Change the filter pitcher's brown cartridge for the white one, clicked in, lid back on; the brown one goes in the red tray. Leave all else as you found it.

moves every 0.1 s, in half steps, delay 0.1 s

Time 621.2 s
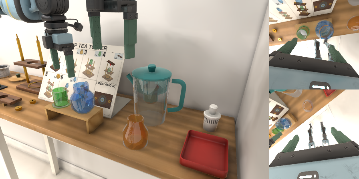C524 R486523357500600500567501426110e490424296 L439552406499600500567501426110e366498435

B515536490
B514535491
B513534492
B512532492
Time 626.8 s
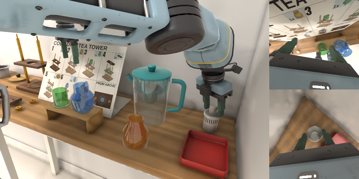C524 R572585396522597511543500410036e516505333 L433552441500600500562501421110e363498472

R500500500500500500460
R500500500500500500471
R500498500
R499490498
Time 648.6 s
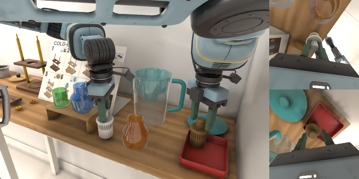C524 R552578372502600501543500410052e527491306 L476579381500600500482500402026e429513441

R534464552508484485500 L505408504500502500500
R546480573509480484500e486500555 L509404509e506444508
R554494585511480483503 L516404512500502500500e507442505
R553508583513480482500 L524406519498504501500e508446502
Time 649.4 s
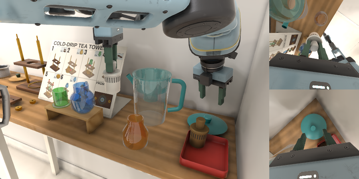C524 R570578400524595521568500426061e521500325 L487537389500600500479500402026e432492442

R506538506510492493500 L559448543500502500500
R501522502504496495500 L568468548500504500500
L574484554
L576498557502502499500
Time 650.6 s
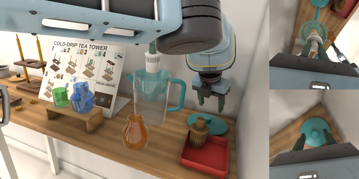C524 R571583401526593526571500429061e520504325 L517535411500600500475500403026e442488426

L500500500
hold
L498506501
L499516503
L500534504500502500500
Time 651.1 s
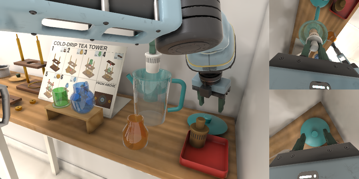C524 R571583401526593526571500429061e520504325 L516536411500600500475500403026e441489427

L498554505
L497566504
L499570503
L500566500
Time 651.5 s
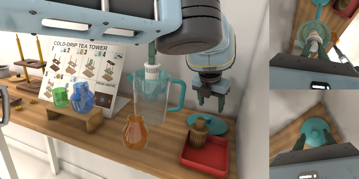C524 R571583401526593526571500429061e520504325 L516551412500600500475500403026e441497427

L500562500e499528498
L500556500499500498500e499524498
L500554500e500526496
L500548500e500524491
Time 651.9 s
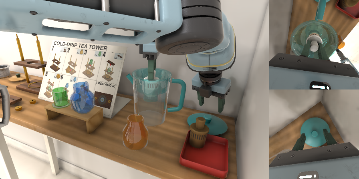C524 R571583401526593526571500429061e520504325 L516562412500600500474500403026e441503427

L500546500e502522490
L500536500e501518493
R500506500500500500500 L500542500e502522495
Le501522497
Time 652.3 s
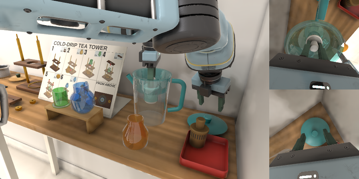C524 R570583401526593526571500429061e519504325 L516566412501600500474500403026e441504425

L498536501
L498526501
L498512501
L498500501
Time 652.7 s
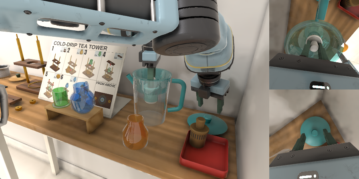C524 R570584401526593526571500429061e520504325 L516566412501600500474500403026e441504426

L500494500
L500490500
R500496500
hold
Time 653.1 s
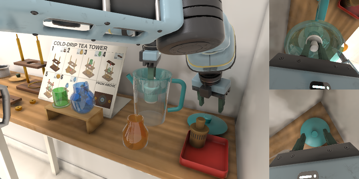C524 R571583401527593526571500429061e520503325 L516565412500600500474500403026e441504426

hold
hold
R498512501500500500496
R496524502501500502492 L500504500
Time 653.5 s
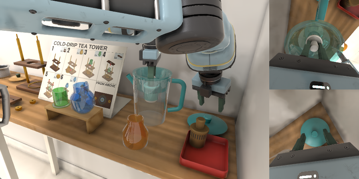C524 R571584401527593526571500429057e520504325 L516565412500600500474500403026e441504426

R496540502 L500506500
R498548501 L500506500
R498548501 L500506500
R498544501
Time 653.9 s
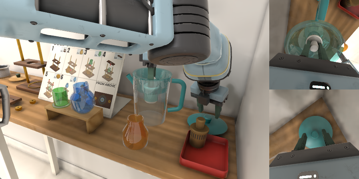C524 R570594402526593526571501429053e517511328 L516566412501600500474500403026e441504426

R499532498
R500518500
R500506500
hold
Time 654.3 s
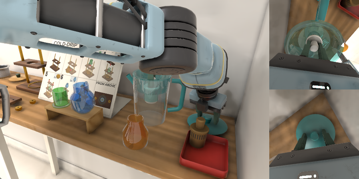C524 R570597402526593526571501429053e515515330 L516566412501600500474500403026e441504426

R500502500
R502502499500500500460 L498502501499500503523
R500502500500500500460
R500500500500500500460
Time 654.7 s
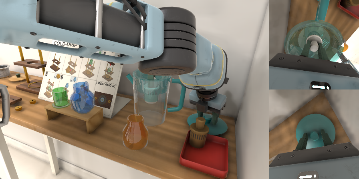C524 R570598401526593526571501429031e515515330 L516566413500600500474500403041e441504426

R498500501500500500469 L499502498500500500500
R500498500 L499498498
R500490500 L500486500
R500476500 L500468500
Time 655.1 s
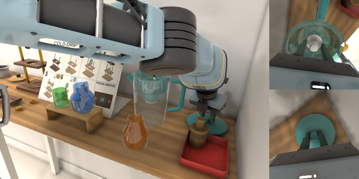C524 R570596402526593527571501429028e515514330 L516564412500600500474500403049e441504426

R502452499 L496444502499500498500
R501428497 L491428505498500496509
R499406498 L473426510497502490500e468464560
R498398501 L454442515496504484515e444474586
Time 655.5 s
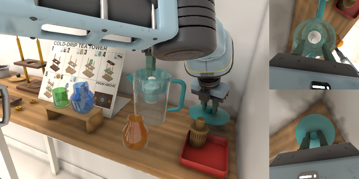C524 R570579401526593527571500429028e520503324 L512550414506600499473500404065e437497434

R498402501 L438460524494504480500e424492599
R498410501 L430476526492504477500e409506598
R500410500498498501500 L422484528490504473515
R499396503 L412482531490506469500
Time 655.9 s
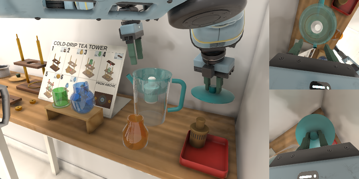C524 R570558402526593526571500430028e523490320 L497544419525597493470500404088e418497455

R484404504e501440488 L411484529489506472510
R464420508e498442488 L425486524490504476500
R440442511 L448490516493502483500
R420464515 L473494510497502490500
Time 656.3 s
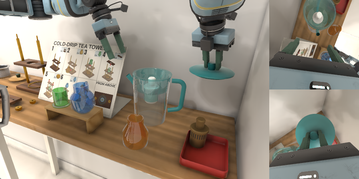C524 R562542403526593526571500430028e523478317 L483541424539591487468500405097e394501467

R404484519 L490500503
R396494521
R393496520500498500500 L500500500500500500503
R391498521
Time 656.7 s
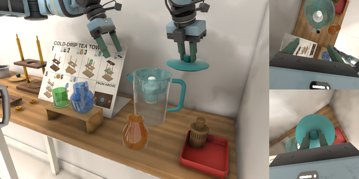C524 R540540408526593526572500430028e521472318 L482541424540590486467500406099e392501468

R398500520
R407502520e480480531
R425504517e483484527
R451504510e489492517
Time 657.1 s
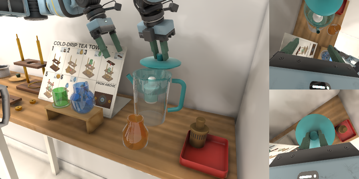C524 R518541412526593526572500431028e517467324 L481541424540590486467500405100e392501468

R475506504e494498510
R492500502
hold
hold
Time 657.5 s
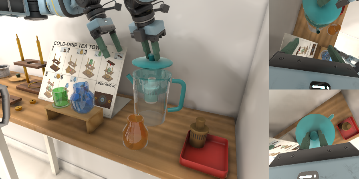C524 R516541412525593526572500431028e517467326 L481541424540590486467500405100e392501468

hold
R500508500
R500518500
R498528501
R498534501502498499500
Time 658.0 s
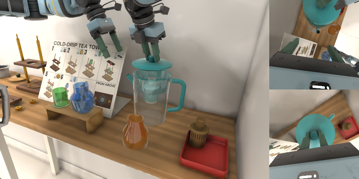C524 R516545412525593526572500431028e517469326 L481541424540590486467500405100e392501468

R500534500
R500530500
R500518500
R500512500
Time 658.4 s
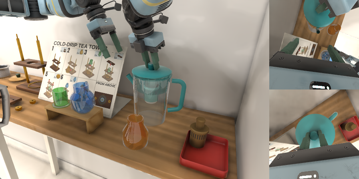C524 R516550413525593527573500431028e517472327 L481541424540590486467500405100e392501468

hold
hold
hold
hold
R500504500498500501532
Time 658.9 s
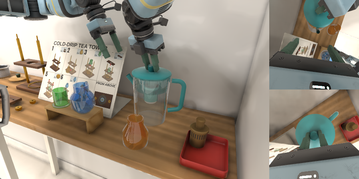C524 R516551413525593527573500431028e517472327 L481541424540590486467500405100e392501468

hold
hold
hold
hold
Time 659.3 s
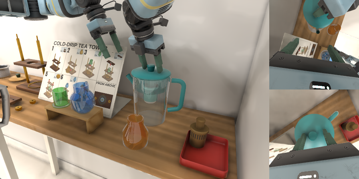C524 R516551413525593527573500431060e517473327 L481541424540590486467500406100e392501468

hold
R502494499
R502482499
R500462496
R497446486
